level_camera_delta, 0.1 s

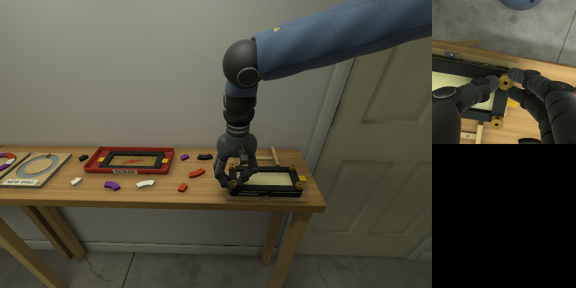R 55 464 461, 0 100 -1, -100 0 -9, 10, tips 0 -18 175, 15 15 177, -15 15 177. Base. Head 2 35. Camera 1413, 0 58 82, 100 0 0

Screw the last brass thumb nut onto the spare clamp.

R499500500500549500490t500513495i500491496m500490496 B500500500 E500500
